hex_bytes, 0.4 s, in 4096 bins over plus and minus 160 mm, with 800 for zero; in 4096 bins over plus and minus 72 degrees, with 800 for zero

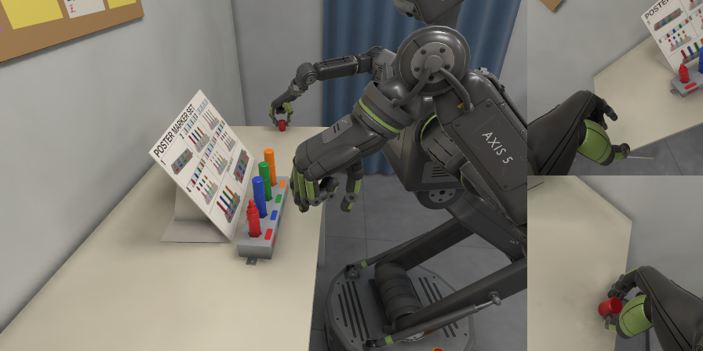R 27 566 1291, 0 100 -1, -94 0 35, 26, tips 15 25 124, 24 66 125, 6 66 125, -10 40 66, -21 39 59. L 61 297 387, 0 100 0, 100 0 -9, 27, tips 15 -17 125, 15 -75 125, 6 -44 74, -10 -41 66, -21 -39 59. Base. Camera 599, -4 53 85, 100 8 0

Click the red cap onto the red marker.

7FA8067EB800800800E6F8028168048027F28038007F7806800800800800800800800800800800800800B73800800800800800800800800800800800800800800800800800800
